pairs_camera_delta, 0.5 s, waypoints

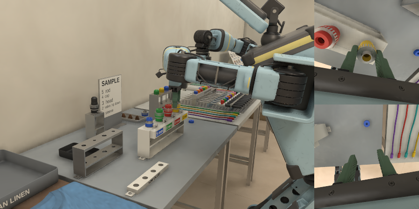R 223 -132 1523, -2 97 25, 33 -23 91, 44. L 87 -3 1364, -3 97 25, 31 -23 92, 37. Base. Camera 501, 2 -97 -26

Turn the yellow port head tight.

R: position x=-1 y=+0 z=+0 rotation rx=+0.1 ry=-0.1 rz=+0.1 | L: position x=+0 y=+0 z=+0 rotation rx=-1.6 ry=+61.1 rz=+15.5 grip=-10 | base forward=+0 left=+0 turn_left=+0.0
